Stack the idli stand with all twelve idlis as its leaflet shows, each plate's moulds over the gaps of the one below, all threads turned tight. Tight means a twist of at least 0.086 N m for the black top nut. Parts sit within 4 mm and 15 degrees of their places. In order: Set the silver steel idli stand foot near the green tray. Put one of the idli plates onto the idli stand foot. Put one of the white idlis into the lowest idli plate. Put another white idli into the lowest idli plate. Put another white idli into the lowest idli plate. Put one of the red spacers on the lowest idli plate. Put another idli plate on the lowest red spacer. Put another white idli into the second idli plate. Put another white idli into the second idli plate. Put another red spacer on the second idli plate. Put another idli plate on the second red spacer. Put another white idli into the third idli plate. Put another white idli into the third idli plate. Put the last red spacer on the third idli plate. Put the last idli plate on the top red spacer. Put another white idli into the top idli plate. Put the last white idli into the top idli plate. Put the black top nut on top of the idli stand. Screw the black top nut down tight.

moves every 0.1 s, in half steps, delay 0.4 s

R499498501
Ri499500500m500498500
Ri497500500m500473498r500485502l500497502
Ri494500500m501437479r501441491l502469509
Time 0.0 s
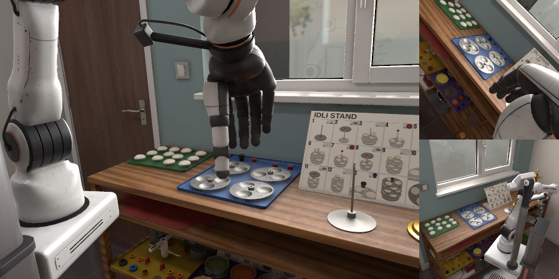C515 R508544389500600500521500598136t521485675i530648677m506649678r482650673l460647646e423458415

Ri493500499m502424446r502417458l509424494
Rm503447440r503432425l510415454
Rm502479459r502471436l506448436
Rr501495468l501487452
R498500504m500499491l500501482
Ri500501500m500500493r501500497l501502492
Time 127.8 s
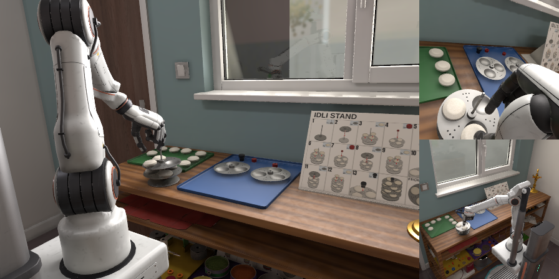C515 R440586551495598520597500523020t522538676i522595677m509563594r486559584l469557576e427479432

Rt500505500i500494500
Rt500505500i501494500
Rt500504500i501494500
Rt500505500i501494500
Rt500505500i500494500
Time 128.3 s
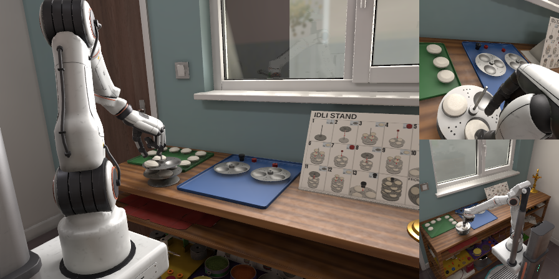C515 R440589551496598520598500522014t522542677i522592678m509562605r486557593l470555585e426479435

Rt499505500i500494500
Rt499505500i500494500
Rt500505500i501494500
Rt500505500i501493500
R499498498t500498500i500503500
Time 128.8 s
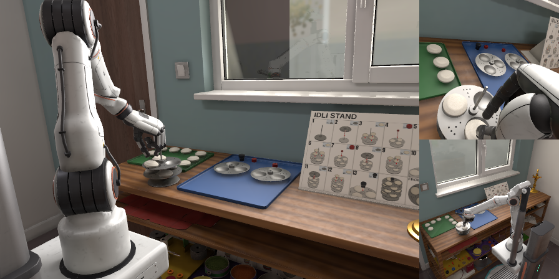C515 R440589551496598520598500522002t522550677i523583679m509562606r486557593l470555585e426479435

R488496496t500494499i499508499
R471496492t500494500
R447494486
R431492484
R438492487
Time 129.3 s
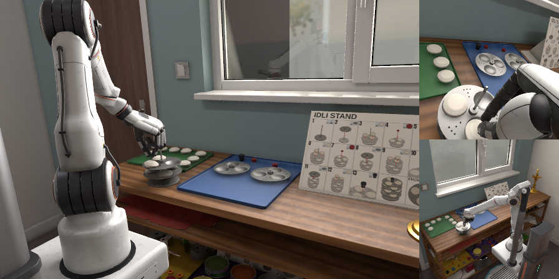C515 R439589551496598520598500522000t521554677i523577679m509562606r486557593l470555585e426479435

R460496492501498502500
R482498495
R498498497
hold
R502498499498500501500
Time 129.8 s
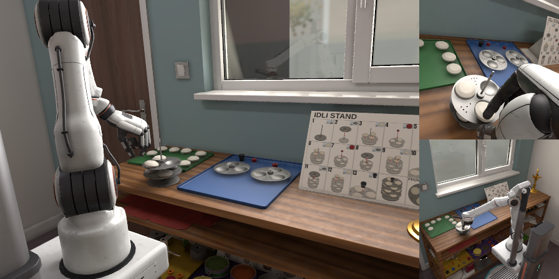C515 R425588548496598521598499522003t521549677i522584678m509562606r486557594l470555585e424479435

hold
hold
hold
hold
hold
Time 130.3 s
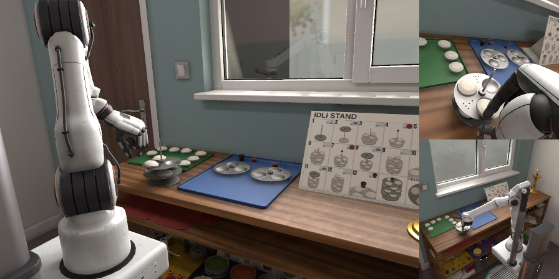C515 R423588548495598520598500522003t521549677i522584678m509562606r486557594l470555585e423479434

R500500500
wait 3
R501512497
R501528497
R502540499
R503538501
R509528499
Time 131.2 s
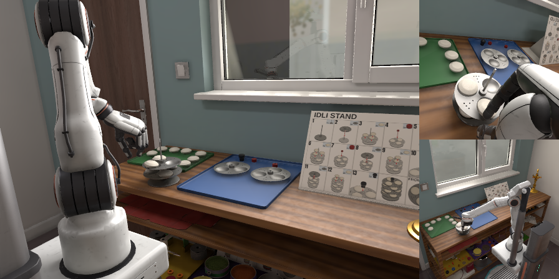C515 R423588548495598520598500522003t521549677i522584678m509562606r486557594l470555585e423479435

R516516499
R519506500
R517500501
hold
hold
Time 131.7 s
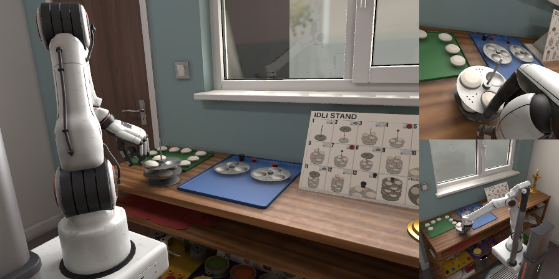C515 R424597548495598520598500522003t521549677i522584678m509562606r486557594l470555585e422481439

R502498499
hold
R502496499
R501488497
R498476497
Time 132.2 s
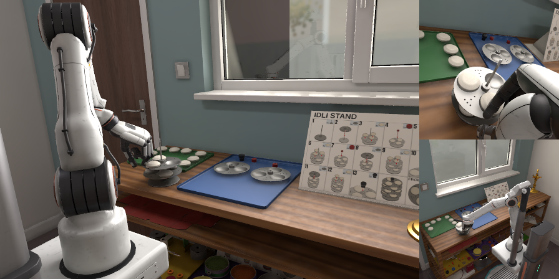C515 R427598549495598520598500522003t521549677i522584678m509562606r486557594l470555585e423481439

R498456497
R498444497
R498452497
R496470498
R499486498
hold
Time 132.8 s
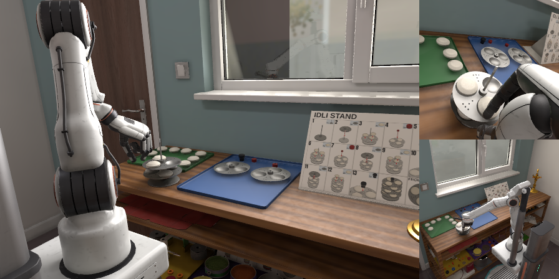C515 R426591549495598521598500522003t521549677i522584678m509562606r486557594l470555585e423480436

hold
hold
R502482499t500498499i499503500
R503460501t500492499i499508500
R507434512500498500500t500487500i499513500
R516422525t500483500i499516500
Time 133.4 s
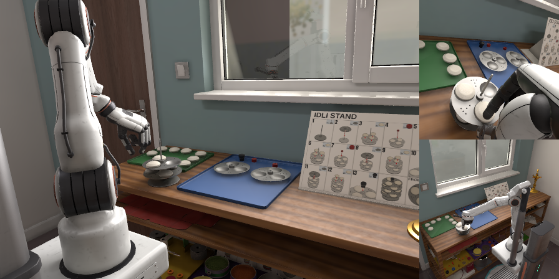C515 R426586549495598520598500522003t521549677i522584678m509562606r486557594l470555585e424479433

R532442551500496500500t500483500i499518500
R545478571500494500500t501486500i500514500
R552512583500492500500t500492500
R554532582502488499500
R557548575502482499500
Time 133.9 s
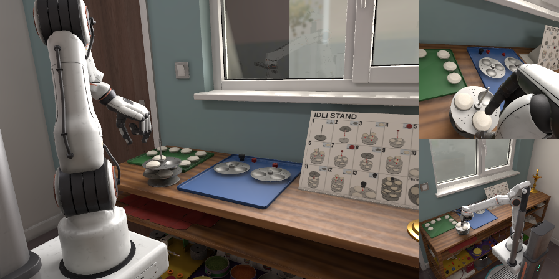C515 R427575551495598520597500523018t521539676i522594678m509562606r486557594l470555585e425479431

R560556569504474500500t500499500
R558560563504472500500
R560564559504472500500
R559564557504480500500
R562566553504488500500
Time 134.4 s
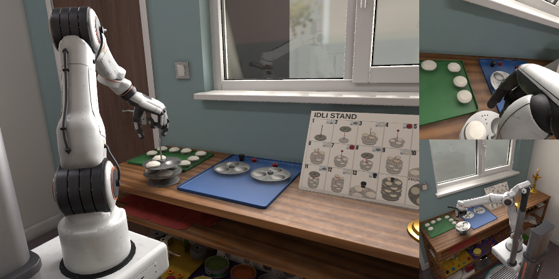C515 R441577573493598518594501533043t521522676i522611678m509562606r486557594l470555585e426483447

R560566550504494500500
R553566543504496500500
R536556527504496500500
R519542512
R506520501503500498500
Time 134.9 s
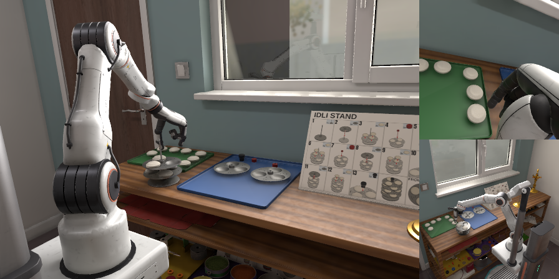C515 R456594589489598516585501552043t521522676i522611678m509562606r486557594l470555585e432490462

hold
hold
hold
hold
R503500501500506500500
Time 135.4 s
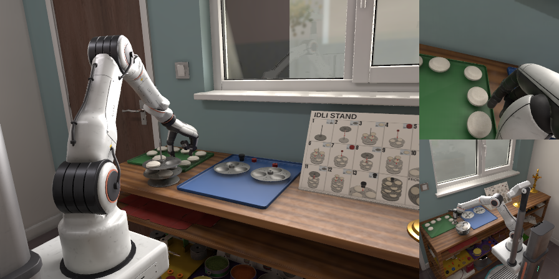C515 R465608596488598517584501555043t521522676i522611678m509562606r486557594l470555585e436497471

R505502504500510500500
R505508508502516499500
R508516509502520499500
R506526506500512500500
R503532501500504500500
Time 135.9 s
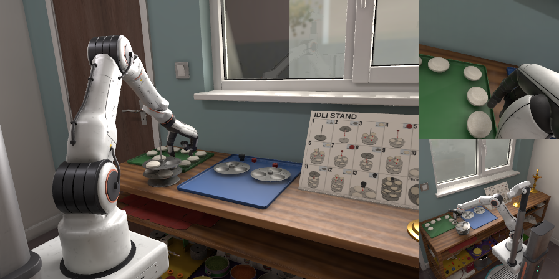C515 R465608596489598517585500553043t521522676i522611678m509562606r486557594l470555585e436497472

R502530499
R501526497
R501514497
hold
hold
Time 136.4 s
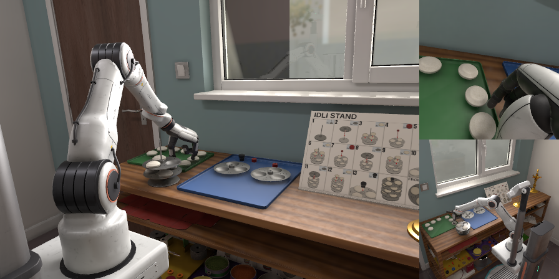C515 R466613598491598518590500544043t521522676i522611678m509562606r486557594l470555585e435501477

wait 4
R501496497
hold
hold
hold
Rt500506500i500495500
hold
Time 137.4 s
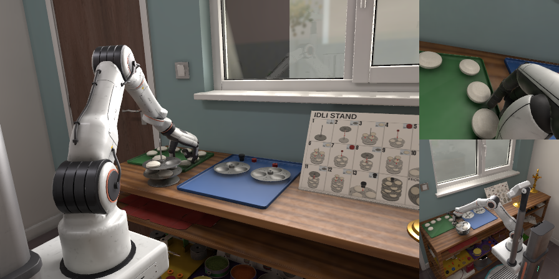C515 R466617599491598519590500543043t521522676i522611678m509562606r486557594l470555585e435502478

Rt500506500
Rt500505500i500496500
Rt500504500i500496500
Rt500504500i500496500
Rt500502500i500498500m500500499l500500499
Rt500504499i500496499m500500496r500500496l501501497
Rm500499495l501501496
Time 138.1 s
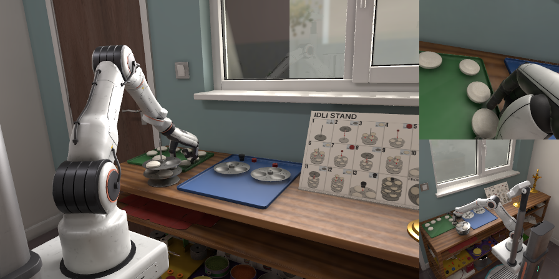C515 R466617598491598519590500543035t521528676i522606678m509562606r486557594l470555585e435502478

Rt500505499i500495499m500500495r500500496l501501496
Rm500500495r500500496l500500497
Rt501505500m500500496r500500496l500500497
Rm500500496r499501496l500501497
R501488497
R501474497
R500454493500498500500
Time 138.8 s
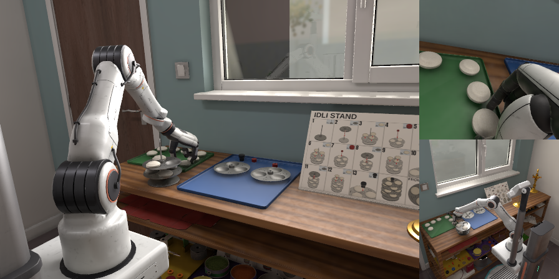C515 R466617598491598519590500543031t521531676i521603677m509562599r486557588l470557580e435502478

R499434487500494500500
R499428479500486500500t500504499i501495500m500501499r500501499l500500499
R497438473498474501500
R497450469498466501500
R495456465499466503500
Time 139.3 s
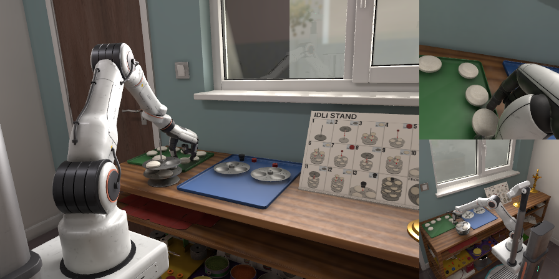C515 R466612598491598519590500544030t522532677i521603677m509562595r486558585l469558577e435500476

R493460459499466503500
R492464453501464502500
R493470450501464502500
R493476450498466501500
R491482449498468501500
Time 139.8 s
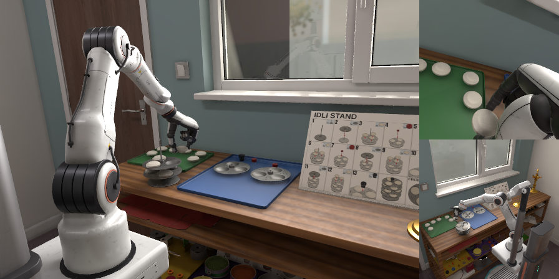C515 R465597591487598516577500564029t522532676i522602678m509563594r486559584l469558576e436491463

R491486449499468503500
R491492449499468503500
R491496449499468503500
R489498448499466503500
R489500448499466503500
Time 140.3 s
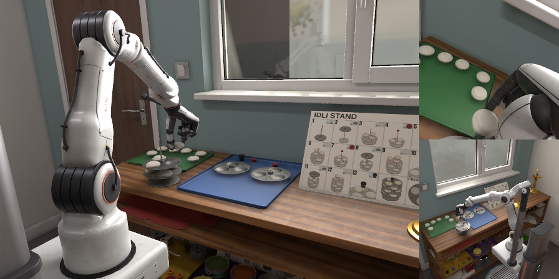C515 R463589579483598511553499585029t522532676i522602678m509563594r486559584l469558576e437484449

R490504450499468503500
R493504462499476503500
R496504474499484503500
hold
R500500493
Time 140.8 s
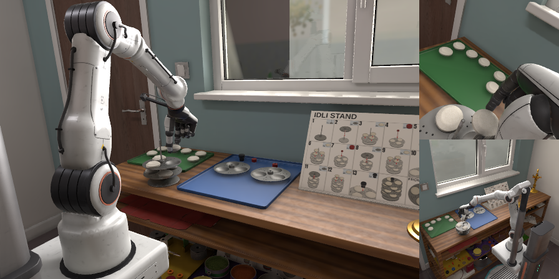C515 R460589565481598505525500597029t522532676i522601678m509563594r486559584l469558576e438481440

hold
hold
hold
hold
hold
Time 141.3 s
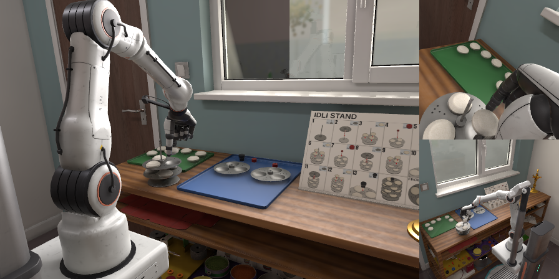C515 R459589559480598503513500599029t522532676i522601678m509563594r486559584l469558576e438480438

R499500498
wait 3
R501506497
R501516497
R501526497
R502532499
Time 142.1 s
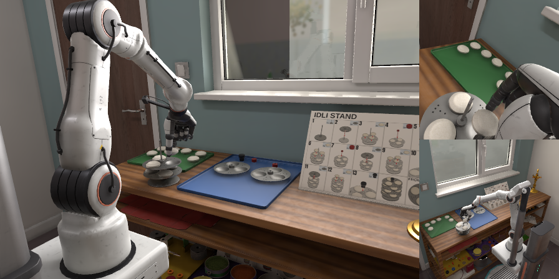C515 R459590559479598503513500599028t522532676i522601678m509563594r486559584l469558576e438480438

R502528499
R501518497
R501508497
hold
hold
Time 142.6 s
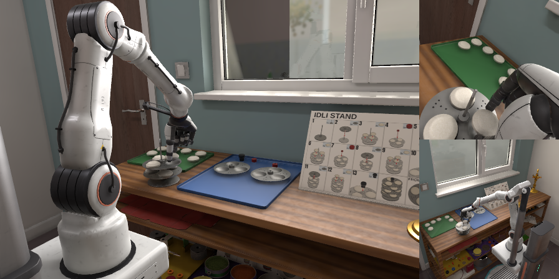C515 R459596559479598502513500599028t522532676i522601678m509563594r486559584l469558576e439481441

hold
Rt500502500i500498500
Rt500501500i500499500
Rt500499500i500501500
Rt500498500i500502500
Rt500497500i500503500
Rt500497500i500503500
Rt500493500i500507500m500499505r500499503l500499502
